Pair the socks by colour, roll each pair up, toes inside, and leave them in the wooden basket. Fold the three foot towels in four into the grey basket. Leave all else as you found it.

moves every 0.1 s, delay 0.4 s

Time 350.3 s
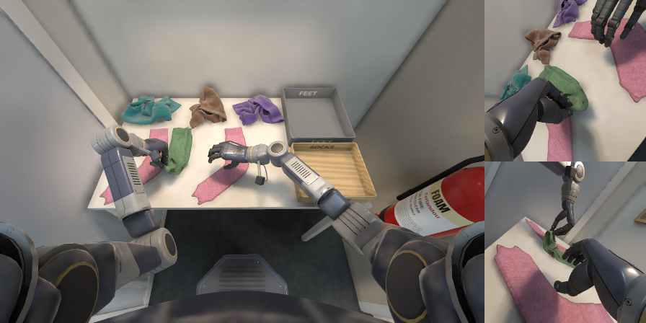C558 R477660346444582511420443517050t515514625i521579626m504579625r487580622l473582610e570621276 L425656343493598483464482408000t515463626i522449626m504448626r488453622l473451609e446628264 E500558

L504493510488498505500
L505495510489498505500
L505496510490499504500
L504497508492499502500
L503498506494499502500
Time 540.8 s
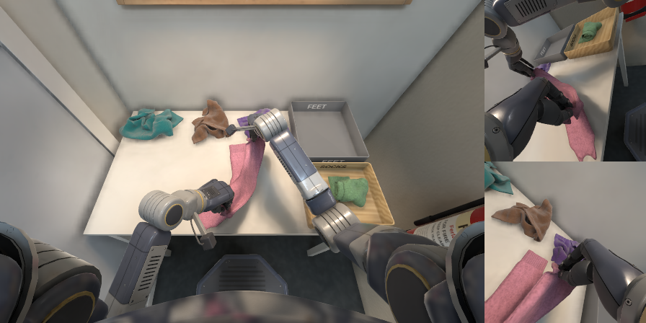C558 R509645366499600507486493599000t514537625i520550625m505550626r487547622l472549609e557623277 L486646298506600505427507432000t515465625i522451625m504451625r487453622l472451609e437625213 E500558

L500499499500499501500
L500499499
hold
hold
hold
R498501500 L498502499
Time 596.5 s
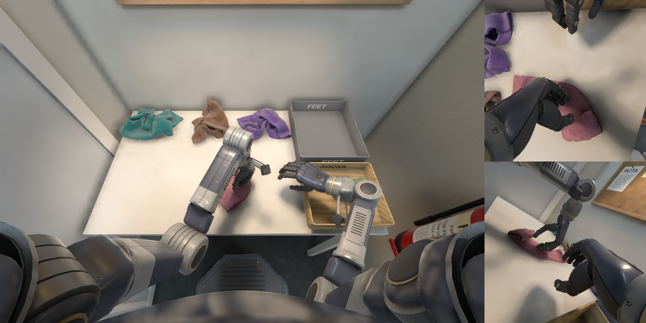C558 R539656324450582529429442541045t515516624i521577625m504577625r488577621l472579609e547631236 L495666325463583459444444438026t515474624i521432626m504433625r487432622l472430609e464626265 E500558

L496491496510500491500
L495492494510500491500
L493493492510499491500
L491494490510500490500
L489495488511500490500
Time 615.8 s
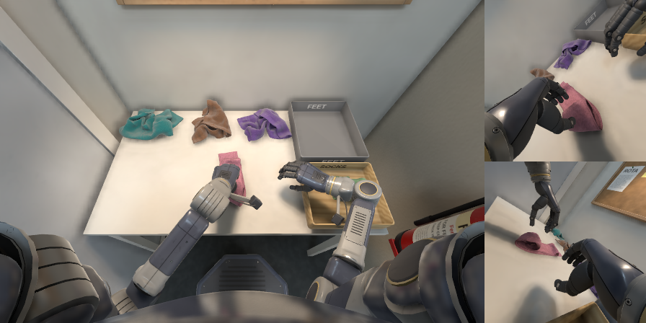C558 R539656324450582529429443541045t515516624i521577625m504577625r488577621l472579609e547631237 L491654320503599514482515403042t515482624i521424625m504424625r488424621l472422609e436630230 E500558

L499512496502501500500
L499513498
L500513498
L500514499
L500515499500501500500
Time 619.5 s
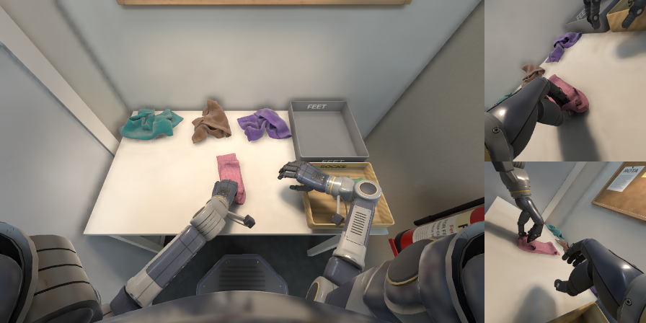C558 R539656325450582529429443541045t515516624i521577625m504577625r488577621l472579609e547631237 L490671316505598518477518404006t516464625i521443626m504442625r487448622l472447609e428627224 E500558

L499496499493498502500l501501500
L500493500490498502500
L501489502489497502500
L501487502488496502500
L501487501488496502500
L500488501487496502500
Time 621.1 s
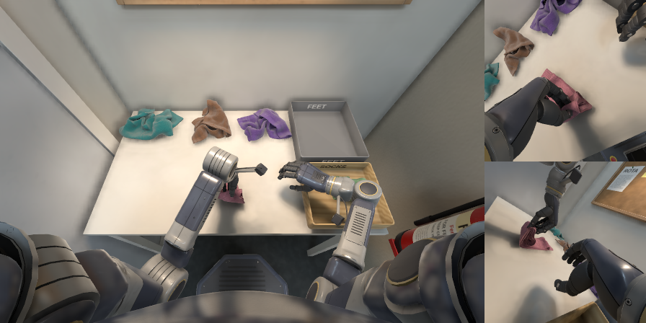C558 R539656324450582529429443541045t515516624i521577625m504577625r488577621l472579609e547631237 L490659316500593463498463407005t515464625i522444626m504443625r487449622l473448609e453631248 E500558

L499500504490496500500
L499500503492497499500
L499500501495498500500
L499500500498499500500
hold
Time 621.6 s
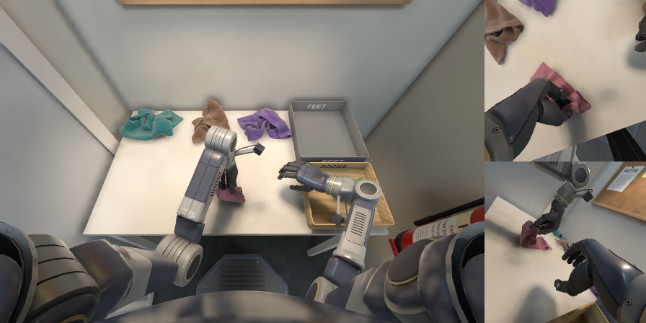C558 R539656324450582529429443541045t515516624i521577625m504577625r488577621l472579609e547631236 L490658318506579439507439421005t515464625i522444626m504443625r487449622l473448609e461628260 E500558

hold
hold
hold
hold
hold
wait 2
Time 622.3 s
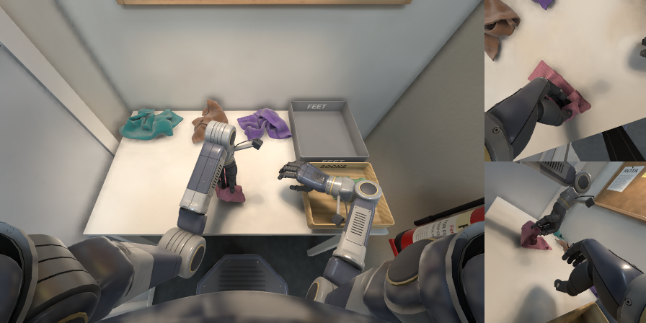C558 R539656324450582529429442541045t515516624i521577625m504577625r488577621l472579609e547631236 L490658319508575435509434425005t515464625i522444626m504443625r487449622l473448609e463627263 E500558

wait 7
L499500501
L499501503499499500500
L499501505498499500500
L498501506497499500500
L498502507497499500500
L498502508498499499500
L498503508
L498503508500499500500
L497503508
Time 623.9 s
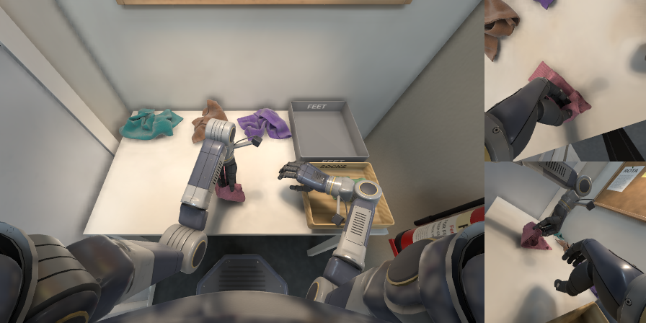C558 R539656324450582529429442541045t515516624i521577625m504577625r488577621l472579609e547631236 L490659321509573433510432427005t515464625i522444626m504443625r487449622l473448609e464626266 E500558

L497502508
L498502508
L498503507500499500500
L498504506
L498504506501499500500
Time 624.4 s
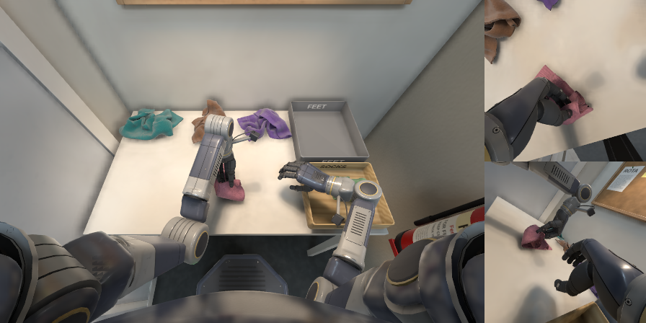C558 R539656324450582529429442541045t515516624i521577625m504577625r488577621l472579609e547631236 L489661326510572431510430429005t515464625i522444626m504443625r487449622l473448609e465624270 E500558

L498505507502499500500
L498506506502499500500
L498505505502499500500
L499505504
L499504503501499501500
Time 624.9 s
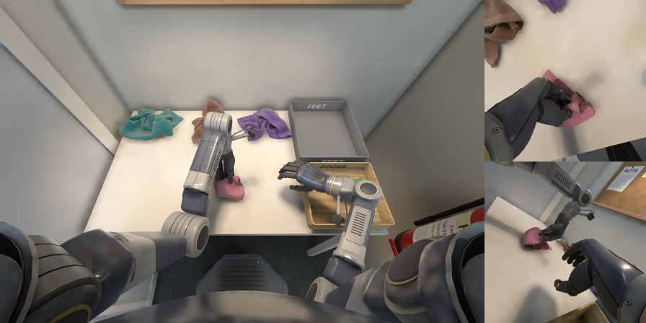C558 R539656324450582529429442541045t515516624i521577625m504577625r488577621l472579609e547631236 L488663330511572432511431429005t514464625i522444626m504443625r487449622l473448609e466622273 E500558

L499503502
L500501501501500500500
hold
hold
hold
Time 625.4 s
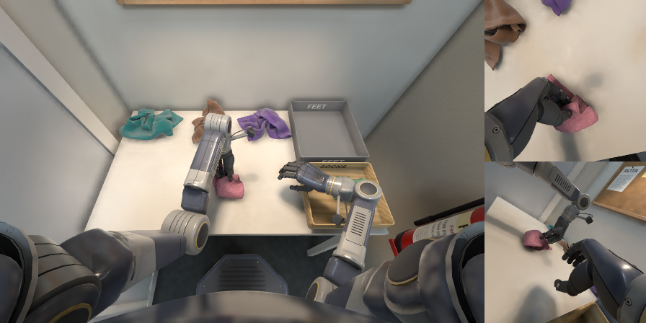C558 R539656324450582529429443541045t515516624i521577625m504577625r488577621l472579609e547631236 L487666334512574434513433427005t514464625i522444626m504443625r487449622l473448609e465622274 E500558

L499501502
L498501505
L498501506
L499501506
L499501503
hold
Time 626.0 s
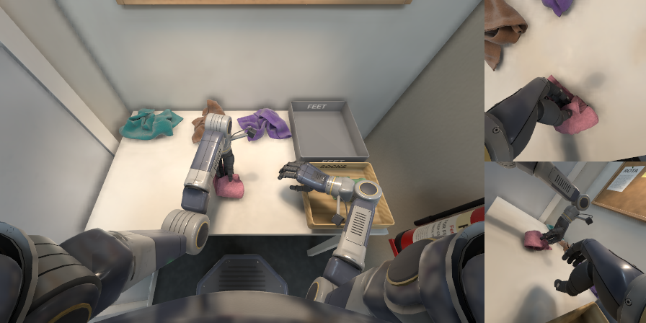C558 R539656324450582529429442541045t515516624i521577625m504577625r488577621l472579609e547631236 L487667335512574434513433427005t514464625i522444626m504443625r487449621l473448609e465622274 E500558

hold
hold
hold
L499499500t502486496i499507497m500503499r500499500l499498500
L499499501t501495498i499500498m500498499r500494501l499494500
L499498502t501504500i499494500m500494500r501492500l500491500
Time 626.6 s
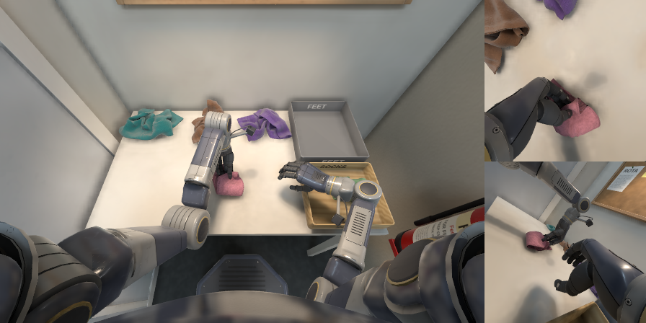C558 R539656324450582529429442541045t515516624i521577625m504577625r488577621l472579609e547631236 L487667337512574434513433427005t514464625i522444626m504443625r487449621l473448609e466621276 E500558

Lt501507500i500492500m500494500r500488500l500490500
L499499501t501508500i500493500m501495500l500491500
L499499501t500505500i500497500r500495500l500494500
Lt500502500m500499500
hold
Lt500499500
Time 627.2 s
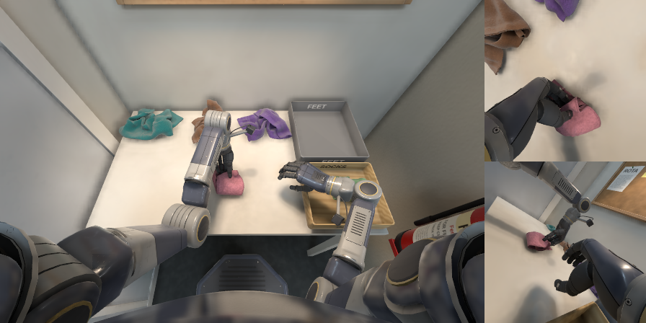C558 R539656324450582529429442541045t515516624i521577625m504577625r488577621l472579609e547631236 L487667338512574434513433427014t515467624i521438626m504438625r488440622l472439609e466620277 E500558

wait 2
L499499502
L499499506501500500500
L498497510502500500500
L497495511503500500500
L497493508504500501500
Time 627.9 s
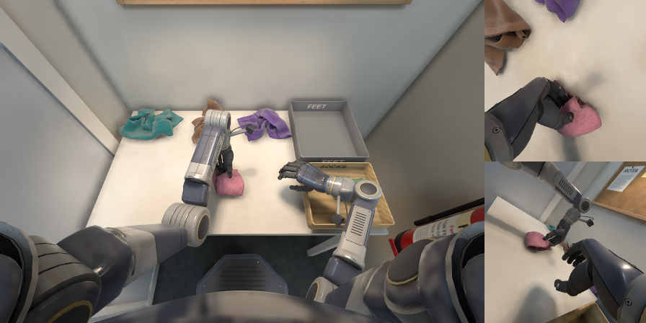C558 R539656324450582529429442541045t515516624i521577625m504577625r488577621l472579609e547631236 L487667339512574434513433427020t515471624i521435626m504435625r488435622l472433609e466620278 E500558

L498491505506500501500
L499488503508500501500
L499487501509500501500
L499485500509500502500e503504491
L499484500508500502500
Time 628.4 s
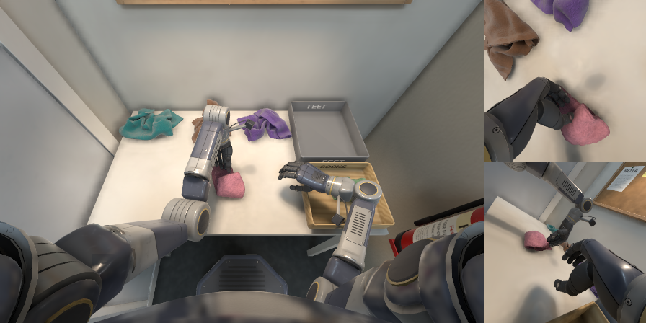C558 R539656324450582529429443541045t515516624i521577625m504577625r488577621l472579609e547631236 L486665344511578438513437423020t515471624i521435626m504435625r488435622l472433609e466618280 E500558

L500486499506500501500
L500489499504500500500
L500494499502500500500
hold
hold
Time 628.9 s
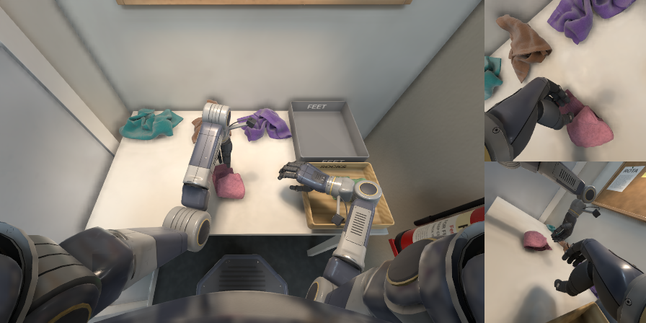C558 R539656324450582529429442541045t515516624i521577625m504577625r488577621l472579609e547631236 L485657346509587451515451414020t515471624i521435626m504435625r488435622l472433609e466621276 E500558

hold
L500498496502500500500t500508500i500492500m500492500r500491500l500492500
L500496493505500501500t500517500i500484500m500485500r500486500l500485500
L500495489508499502500t500523500i500478500m500483501r500479500l499481500
L501495486510499502500m500484500r500484500l501486500
L501495484512499502500
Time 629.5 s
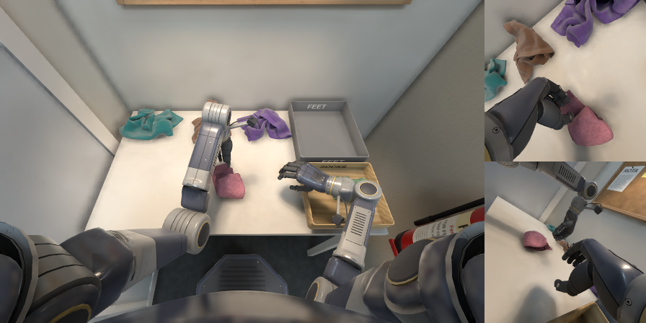C558 R539656324450582529429443541045t515516624i521577625m504577625r488577621l472579609e547631236 L485656346508588454515453413020t515471624i521435626m504435625r488435622l472433609e466621275 E500558

L502496483512499502500
L502498483512499502500l500498499
L502499484512499502500
L502499484513499503500
L502499483513499503500l500499500
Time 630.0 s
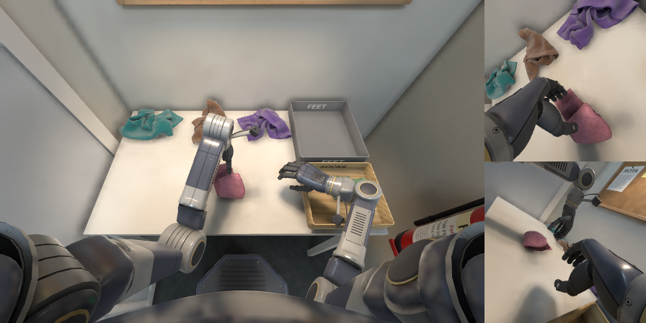C558 R539656324450582529429442541045t515516624i521577625m504577625r488577621l472579609e547631236 L486654341506594466517465408065t515493625i521413626m504415626r488413622l472411609e463627264 E500558

L502502483512499502500
L502504484512498502500l500501500
L502507484512498503500l500501500
L503510484512499503500
L503511485512499503500l500501501
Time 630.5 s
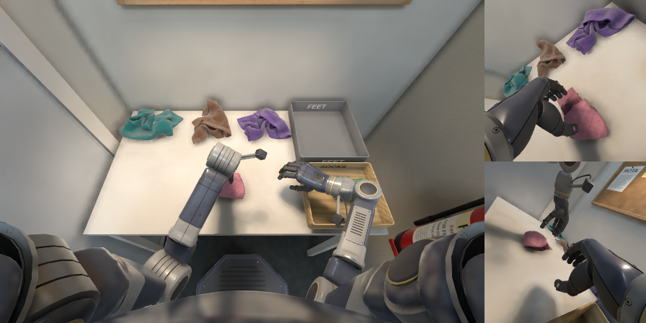C558 R539656324450582529429442541045t515516624i521577625m504577625r488577621l472579609e547631237 L487653333501600492521492402068t515495624i521412626m504412625r488412622l472409608e454631249 E500558

L502511486511499502500
L502509489508499502500l500501500
L501507492506500501500l500499500
L500504495
L500501498501500500500
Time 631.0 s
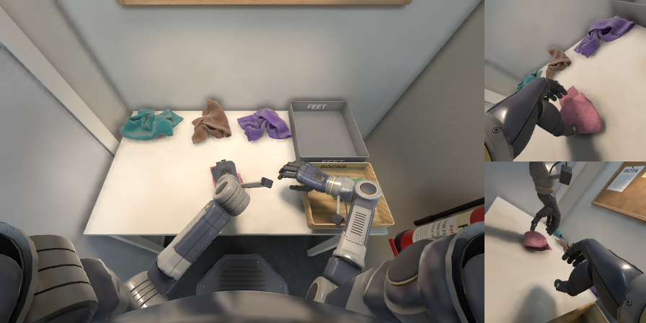C558 R539656324450582529429442541045t515516624i521577625m504577625r488577621l472579609e547631237 L488657325496599516523516404068t515495624i521412626m504412625r488412622l472410609e442631238 E500558

L500500499
hold
hold
L499502499
L499505499
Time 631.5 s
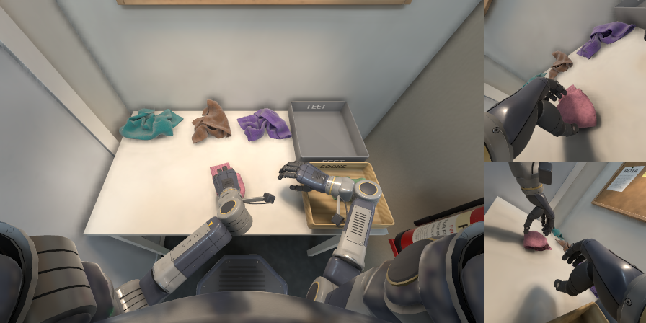C558 R539656325450582529429443541045t515516624i521577625m504577625r488577621l472579609e547631237 L489660322494597525523526406068t515495624i521412626m504412625r488412622l472409609e438631235 E500558

L500508500
L500510500
L500511499
L499512498
L499512499
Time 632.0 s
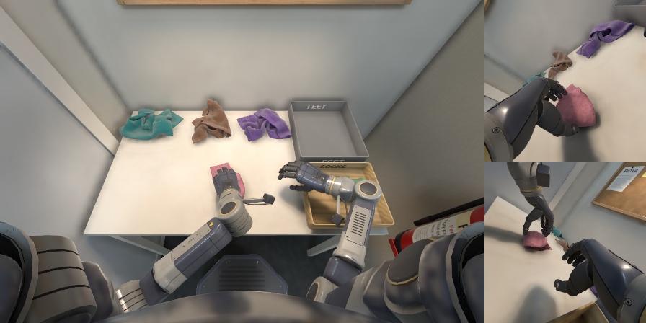C558 R539656324450582529429443541045t515516624i521577625m504577625r488577621l472579609e547631237 L489662322494597525523526406068t515495624i521412626m504412625r488412622l472409609e437631235 E500558

L500510499
L500508499
L500506499
hold
hold
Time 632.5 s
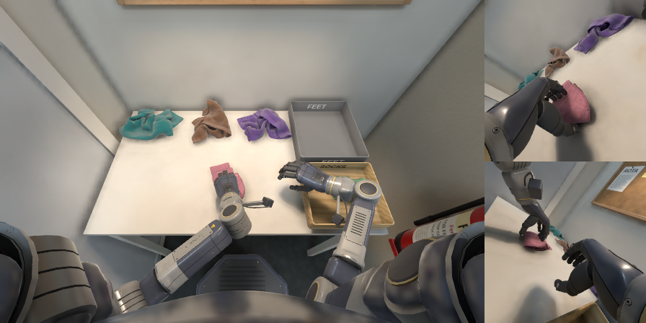C558 R539656324450582529429443541045t515516624i521577625m504577625r488577621l472579609e547631237 L489669322494597525523526406068t515495624i521412626m504412625r488412622l472409609e437631234 E500558

hold
hold
Lt500499500i500500499
hold
hold
Li500501500
hold
Lm501500500
Li500501501
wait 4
Lm499500500
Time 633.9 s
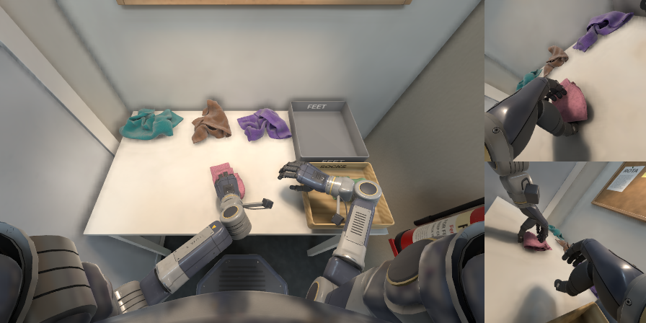C558 R539656325450582529429443541045t515516624i521577625m504577625r488577621l472579609e547631237 L489671322494597525523526406068t515495624i521411625m505412625r488411622l472409609e437631234 E500558

hold
L500500500t500495500i500504500m500505500r500505500l500505500
Lm500505500
Lt500495500m500505500r500505500l500505500
Lt500496500i500504500m500505500r500505500l500505500
Lt500496500i500504500m500505500r500505500l500506500
Lt500496500i500504500m500505500r500505500l500505500
Lt500496500i500505500m500505500r500505500l500506500
Lt500496500m500505500r500505500l500506500
Lt500496500i500505500m500505500r500505500l500506500
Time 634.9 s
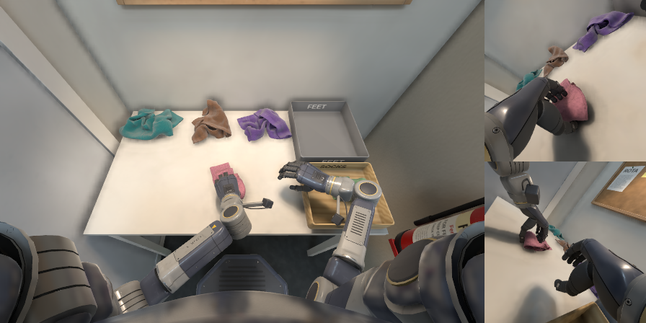C558 R539656324450582529429443541045t515516624i521577625m504577625r488577621l472579609e547631237 L489671323494597525523526406059t515490624i521415626m504416625r488417622l472416609e437631234 E500558

Lt500496500i500505500m500505500r500506500l500506500
Lt500496500i500506500m500505500r500506500l500505500
Lt500496500i500506500m500505500r500506500l500505500
L499501499t500495500i500506500m500506500r500506500l500505500
Lt499495500i500507500m500506500r500506500l500505500
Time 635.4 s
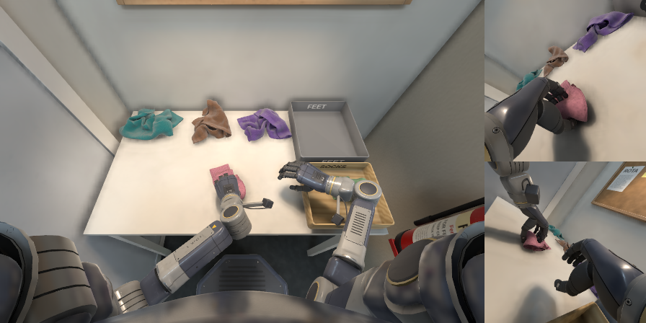C558 R539656324450582529429443541045t515516624i521577625m504577625r488577621l472579609e547631237 L489671323494597525523526406046t515483624i521422626m504424626r488425622l472426609e437631234 E500558

Lt500495500i500507500m500506500r500506499l500505500
L500501499t500495500i500508500m500506500r500506499l500505500
Lt500494499i500508499m500506499r500506500l500505500
Lt500494499i500509499m500506499r500505500l501505500
Lt500494500i500509499m500506500r500506500l501505500
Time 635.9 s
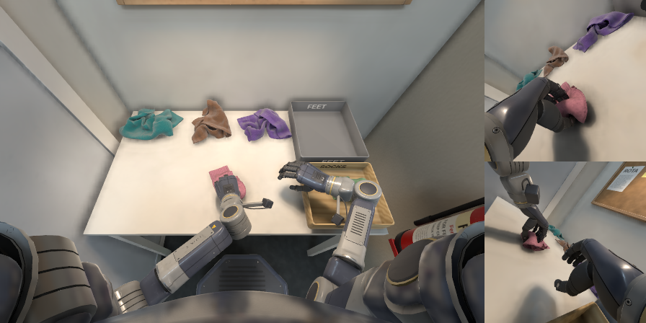C558 R539656325450582529429443541045t515516624i521577625m504577625r488577621l472579609e547631237 L489671323494597525523526406033t515478625i521429626m504431626r487433622l472435609e437631234 E500558

Li500508499m500506500r500506499l500505500
Lt500494500i500503499m500506499r500506499l500505500
Lt500497499m500507499r500506499l500505500
Lm500507499r500506500l500505500
Lt500492498i500505499m500502499r501502500l500497500
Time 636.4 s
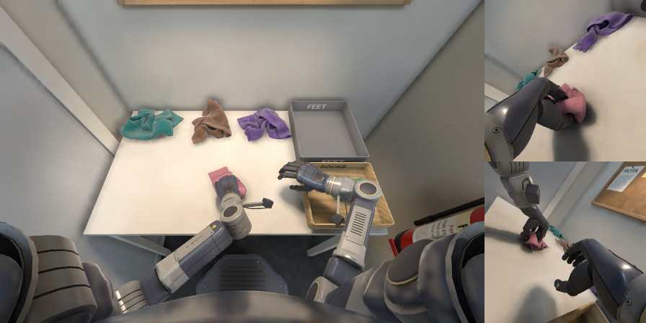C558 R539656325450582529429443541045t515516624i521577625m504577625r488577621l472579609e547631237 L489670323494597525523526406022t515474624i521436626m504437626r487440622l472442609e437631234 E500558

Lt500485497i500508498m500503498
Lt501481495i500510497m501504497
Lt501483495
L499503500m500505498
Li499510497
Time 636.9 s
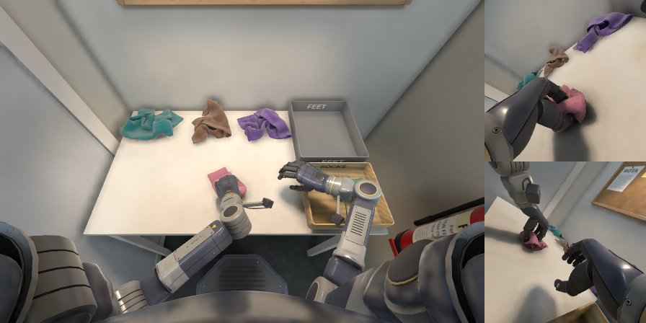C558 R539656325450582529429442541045t515516624i521577625m504577625r488577621l472579609e547631237 L489670323494597526523526406019t516474625i521438626m504441627r487446622l472450609e437631234 E500558

L499503500
L499503501
L499504501
L499504501
L498504501
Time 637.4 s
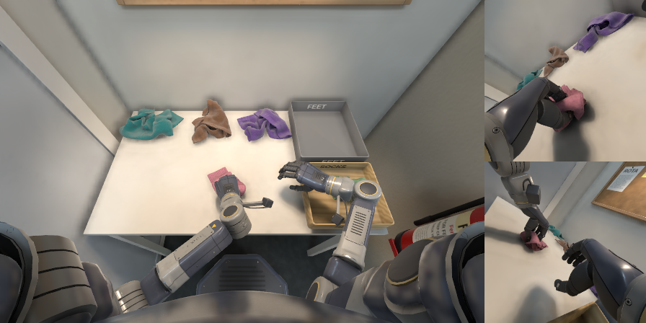C558 R539656325450582529429443541045t515516624i521577625m504577625r488577621l472579609e547631237 L489670323494597525523526406012t516467624i521439626m504441625r488445622l472445609e437631234 E500558

L498504502
L498505502
L498505502
hold
L498505501
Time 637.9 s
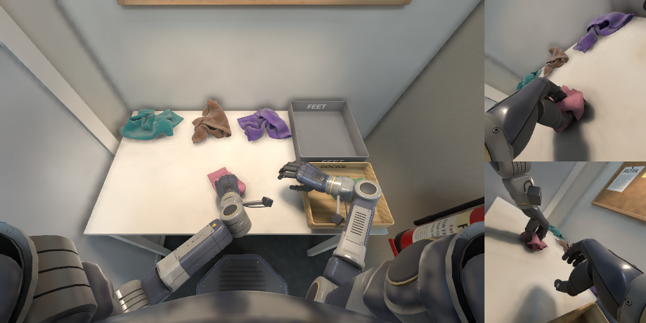C558 R539656325450582529429442541045t515516624i521577625m504577625r488577621l472579609e547631237 L489671324494597525523526406011t516467624i521440626m504441625r488446622l472445609e437631235 E500558

L498506502
L498506502
L497506502
L497506502
L497506502
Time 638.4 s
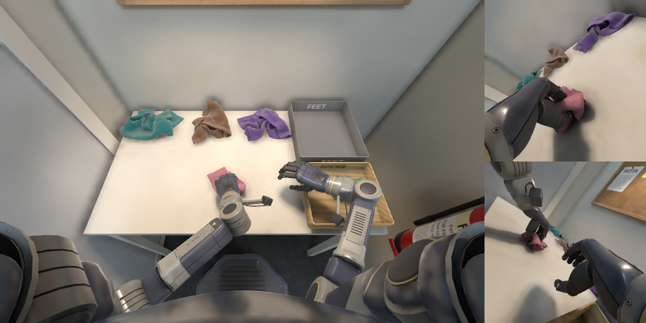C558 R539656325450582529429442541045t515516624i521577625m504577625r488577621l472579609e547631237 L489671325495597526523526406011t516467624i520440626m504442625r488446622l472445609e438631235 E500558

L497507502
L497507502
hold
L497507502
hold
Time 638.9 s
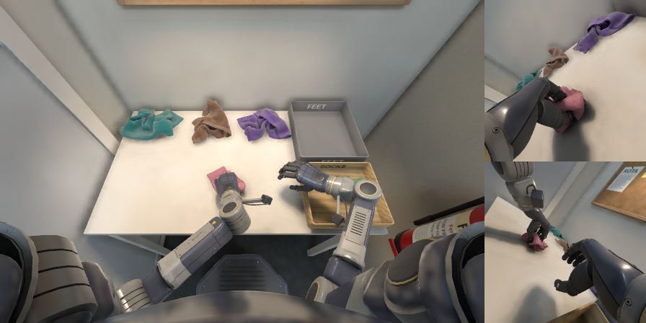C558 R539656325450582529429442541045t515516624i521577625m504577625r488577621l472579609e547631237 L489671326495596526523526406011t516467624i520440626m504442625r488446622l472445609e438631235 E500558

hold
L498505500497499500500
L498503501495499499500
L498500502493499499500
L497497501491498498500
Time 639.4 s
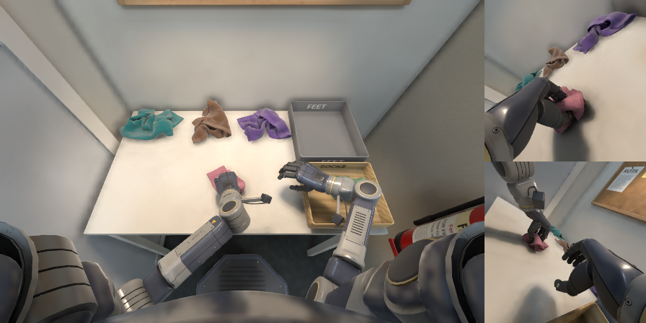C558 R539656325450582529429442541045t515516624i521577625m504577625r488577621l472579609e547631237 L489671327495596526523526406011t516467624i520440626m504442625r488446622l472445609e438631236 E500558

L498494501490498497500
L498492501489499497500
L498492501489499497500t500486496
L499492501489498497500
L499493501489498497500l500501500
